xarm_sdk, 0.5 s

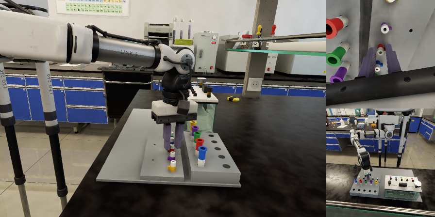R 725 -11 46, -1 0 -100, -77 -64 0, 20. Base. Camera 845 -494 302, -29 91 -30, 95 31 4
arm.set_servo_cartesian([724.7, -10.9, 45.9, 179.9, 0.3, -50.1])
arm.set_gripper_position(157)
base.move(0.0, 0.0, 0.0)

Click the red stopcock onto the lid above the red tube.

arm.set_servo_cartesian([724.6, -10.9, 47.1, 179.9, 0.3, -50.1])
arm.set_gripper_position(3)
